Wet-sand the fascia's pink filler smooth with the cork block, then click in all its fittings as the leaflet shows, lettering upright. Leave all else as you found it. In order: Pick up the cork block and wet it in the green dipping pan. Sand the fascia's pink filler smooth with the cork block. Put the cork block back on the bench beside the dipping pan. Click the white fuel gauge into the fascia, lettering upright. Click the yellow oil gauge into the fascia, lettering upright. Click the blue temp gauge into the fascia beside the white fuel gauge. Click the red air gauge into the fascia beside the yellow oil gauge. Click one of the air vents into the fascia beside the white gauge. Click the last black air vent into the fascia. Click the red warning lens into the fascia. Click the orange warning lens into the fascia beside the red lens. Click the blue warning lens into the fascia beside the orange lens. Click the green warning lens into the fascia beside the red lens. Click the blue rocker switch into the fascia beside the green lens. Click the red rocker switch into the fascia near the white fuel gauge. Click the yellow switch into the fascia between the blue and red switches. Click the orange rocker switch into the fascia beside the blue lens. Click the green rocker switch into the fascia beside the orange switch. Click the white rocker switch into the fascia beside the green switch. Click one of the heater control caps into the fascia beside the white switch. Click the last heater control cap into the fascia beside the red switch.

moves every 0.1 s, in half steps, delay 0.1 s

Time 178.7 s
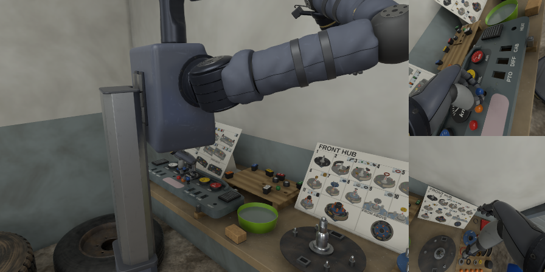C515 R597513465499600500591501541096t515488623i521606624m504606625r487607622l472604602e581493379 L477637564499600500400499510007t515469624i515439625m507455563r490458556l478458551e430516587

L500506500
L500506500
L500508498
L500510498
L500510500
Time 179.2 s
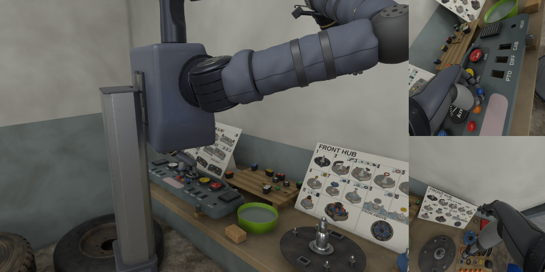C515 R597513465499600500591501541096t515488623i521606624m504606625r487607622l472604602e581493379 L477640564498600500400498510007t515469624i515439625m507455563r490457556l478458551e428518587

L500508500
L500506500
hold
hold
L500500500
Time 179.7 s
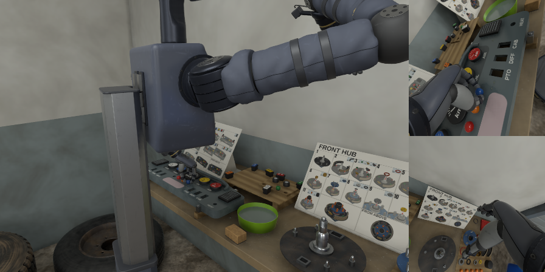C515 R597513465499600500591501541096t515488623i521606624m504606625r487607622l472604602e581493379 L477641564498600500400498510007t515469624i515439625m507455563r490457556l478458551e427520586

hold
Lt501491497i502509497
Lt500497499i500503499
Lt500501500i500499500
Lt500502500i499498500
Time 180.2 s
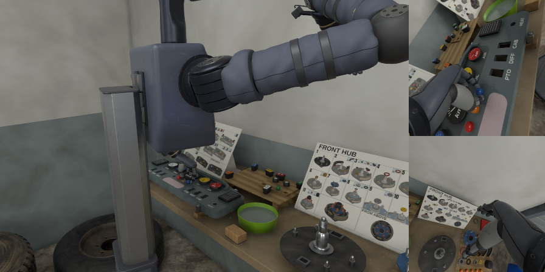C515 R597513465499600500591501541096t515488623i521606624m504606625r487607622l472604602e581493379 L477641564498600500400498510009t515470624i515438625m507455563r490457556l478458551e427520586

Lt500503500i500497500
Lt500503500i500496500
hold
Lt501500500
L500496500t500499500
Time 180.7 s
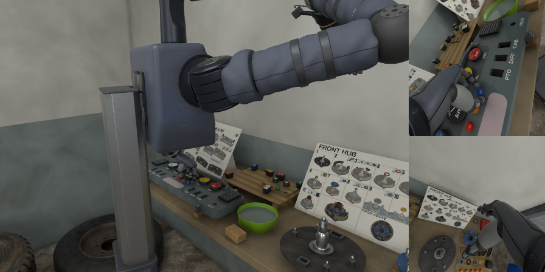C515 R597513465499600500591501541096t515488623i521606624m504606625r487607622l472604602e581493379 L477641564498600500400498510014t515473624i515434625m507455563r490457556l478458551e427520586

L500478500
L500460500t500501500i500498500m500501504r500500503l500502503
L500472500m500502507r500501504l500501503
Lt500498501i500504500m499501511r500503509l501503508
L498502500498500498500i500504500
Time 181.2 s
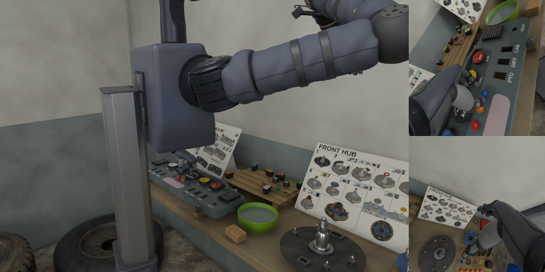C515 R597513465499600500591501541096t515488623i521606624m504606625r487607622l472604602e581493379 L477635564498600500400498510013t515473624i515433625m507457570r490459561l478460555e431514588

L496504500t500496500i500504500r500501505l501501505
L498504500500500498500t500495500i500505500m500500501
L498504500t500495500
L500506500500500498500i500505500
L500510500t500496500i500505500
